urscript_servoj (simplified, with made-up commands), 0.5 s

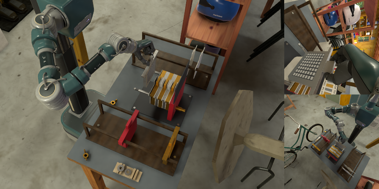R joints 81 48 -73 124 77 -53 -30, 488 12 1119, 56 10 -83, -12 99 3, 21, tips 15 21 124, 15 70 125, 7 45 63, -10 43 56, -22 42 51. Torso joints 753. Base. Camera 878 -735 2048, -28 49 -82, 86 50 0
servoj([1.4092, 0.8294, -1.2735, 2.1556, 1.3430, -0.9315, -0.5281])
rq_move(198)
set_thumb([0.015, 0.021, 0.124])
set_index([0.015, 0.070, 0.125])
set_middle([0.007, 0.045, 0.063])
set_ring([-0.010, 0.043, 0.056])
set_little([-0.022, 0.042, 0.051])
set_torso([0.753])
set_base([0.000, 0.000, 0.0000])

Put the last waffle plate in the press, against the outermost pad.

servoj([1.3088, 0.8275, -1.3263, 2.1531, 1.2008, -0.8723, -0.5202])
rq_move(239)
set_thumb([0.015, 0.045, 0.117])
set_index([0.018, 0.046, 0.118])
set_ring([-0.010, 0.042, 0.056])
set_little([-0.022, 0.042, 0.050])
